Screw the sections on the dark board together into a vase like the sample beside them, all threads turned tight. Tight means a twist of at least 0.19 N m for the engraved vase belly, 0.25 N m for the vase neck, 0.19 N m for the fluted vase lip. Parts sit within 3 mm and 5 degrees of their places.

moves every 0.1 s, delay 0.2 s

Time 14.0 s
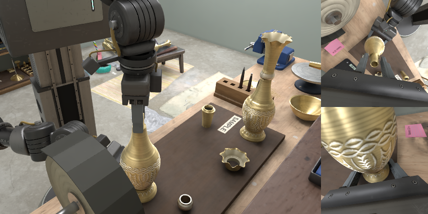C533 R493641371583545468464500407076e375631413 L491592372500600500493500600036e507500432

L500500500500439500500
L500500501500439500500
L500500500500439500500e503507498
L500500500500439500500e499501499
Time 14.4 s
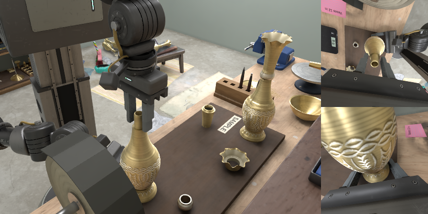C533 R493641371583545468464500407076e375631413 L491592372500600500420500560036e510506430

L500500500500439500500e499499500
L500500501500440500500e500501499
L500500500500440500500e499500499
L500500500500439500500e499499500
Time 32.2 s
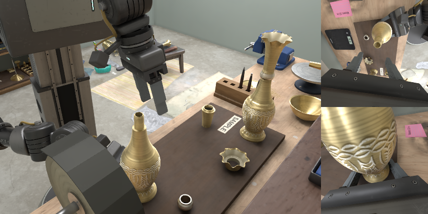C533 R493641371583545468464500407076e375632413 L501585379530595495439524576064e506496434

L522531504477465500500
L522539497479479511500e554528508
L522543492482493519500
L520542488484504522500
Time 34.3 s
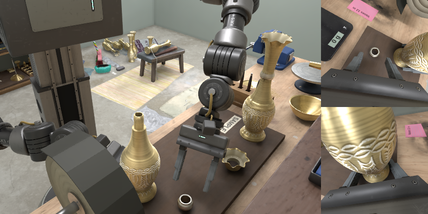C533 R493641371583546468464500407076e375631413 L520631366473580447411500545064e555544455

L494516490
L494518488
L495517489
L496513491
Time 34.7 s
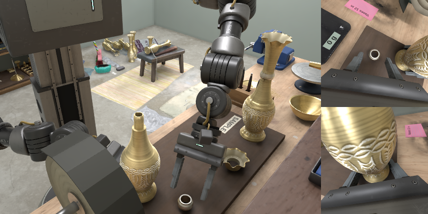C533 R493641371583546468464500407076e375631413 L518636363473581447411500545064e553547452

L497508495
L499505497
hold
hold
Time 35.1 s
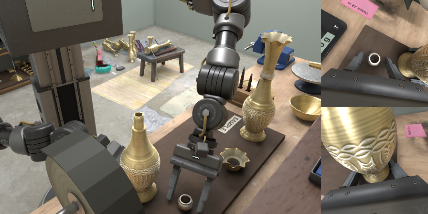C533 R493641371583546468464500407076e375631413 L517641360473580447411500545064e549552449

hold
L500500500500500500493
hold
hold
L500500501500500500493
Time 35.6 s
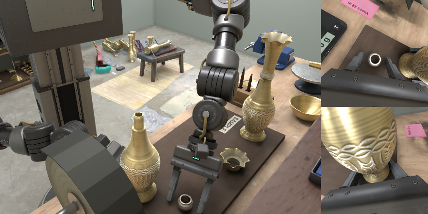C533 R493641371583546468464500407076e375631413 L517642359473580447411500545057e549552448

hold
L500500500500500500493
hold
L500500500500500500493
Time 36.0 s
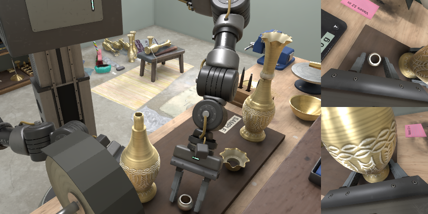C533 R493641371583546468464500407076e375631413 L517642360473580447411500545044e549552448

hold
L500500500500500500493
hold
hold
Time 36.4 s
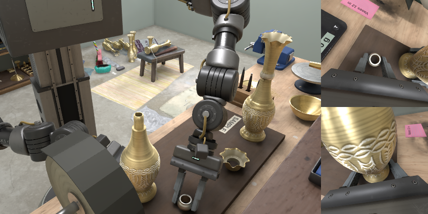C533 R493641371583546468464500407076e375631413 L517642360473580447411500545038e549552448

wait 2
L500493500
L500483500e503485502
L498469501499499500500e505473502
L496457501500498500500e506468504
Re500500501 L493446502500497500500e506462506
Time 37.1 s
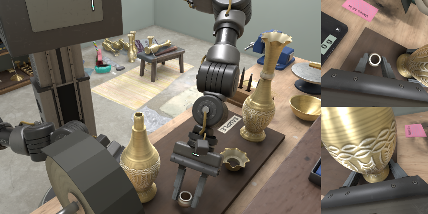C533 R493641371583546468464500407076e375631413 L516637359473580447410500545037e549550448

L490439502500496500500
L487437503500495500500
L486436503501493500500
L485438504501489500500
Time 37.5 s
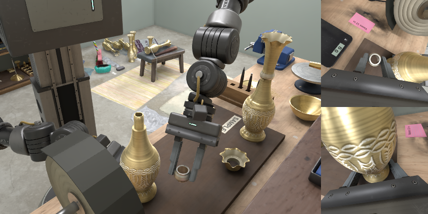C533 R493641371583546468464500407076e375631413 L512612361477580445408500539037e552530452

L483439505500485500500
L477445509500481500500e481454497
L471453513500478500500e473454492
L466465516500479500500
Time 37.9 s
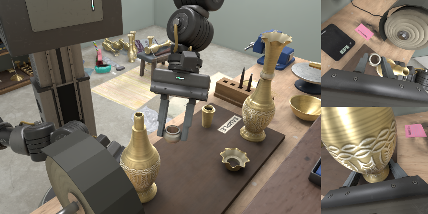C533 R493641371583546468464500407076e375631413 L507590363486580442403500524037e549517453

L467479518500482500500
L475496513500488500500
L486509508501493500500
L494513503
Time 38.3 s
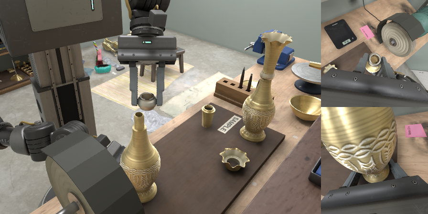C533 R493641371583545468464500407076e376631413 L494577370502580440400500497037e538501449

L499509501
L500505500
hold
hold
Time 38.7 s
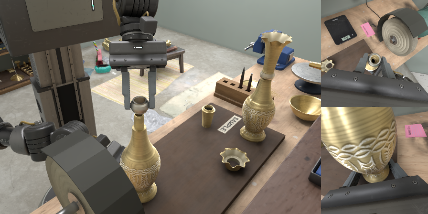C533 R493641371583545468464500407076e375631413 L491581371504581441400500493037e534502445

hold
L499501501
L498502501
L498504501
L499505501
L500505500
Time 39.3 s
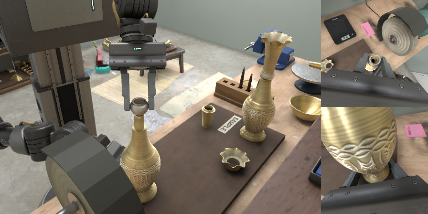C533 R493641371583545468464500407076e375631413 L491582371504581441400500493037e534502445

L500505500
L500504500
L500503501
hold
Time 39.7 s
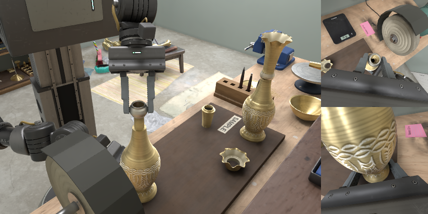C533 R493641371583545468464500407076e375631413 L491584371504581441400500493037e534504444

L500501500
hold
hold
hold
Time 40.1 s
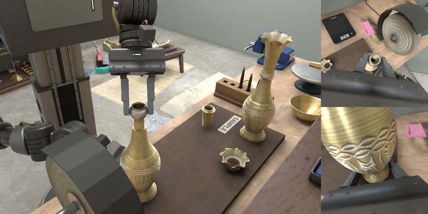C533 R493641371583545468464500407076e375631413 L491585371504580441400500493037e534504444

L500504500
L500508501
L500512501
L500512500
L500511500
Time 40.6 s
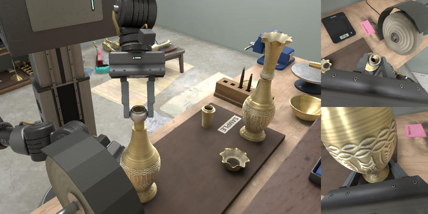C533 R493641371583545468464500407076e375631413 L491587371504580441400500493037e534506443

L500509500
L500506500
L500503500
hold
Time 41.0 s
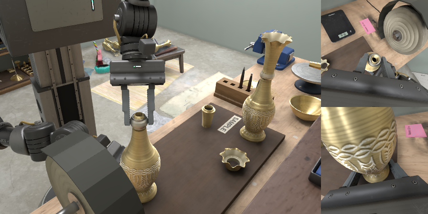C533 R493641371583546468464500407076e375631413 L491592371504581441400500493037e535509442

hold
L500500500500499500515
hold
hold
hold
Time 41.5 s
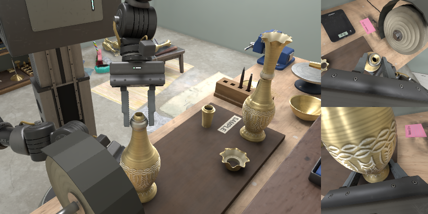C533 R493641371583546468464500407076e375631413 L491592371505580441400500492047e535510442

L500497503
L499492507e500490505
L501486514500499501505e503485510
L504482522501496503500e507482515
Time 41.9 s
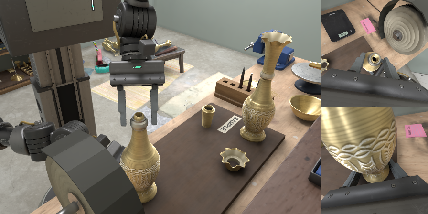C533 R493641371583546468464500407076e375631413 L491591372505580441400500492052e535509442

L511487531504488509511e514486520
L520500537507479515500e521495523
L529512541509471519505e527504525
L534520544511466520500e531510527
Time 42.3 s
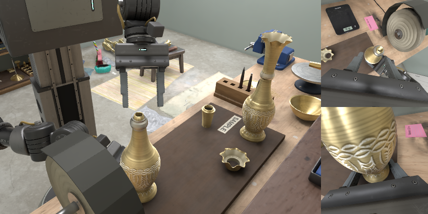C533 R493641371583545468464500407076e375631413 L494586382504583444402492481063e537503448

L535523545511464520500e531513529
L535523545511463518500
L535523546512461517500
L536522545513461515500
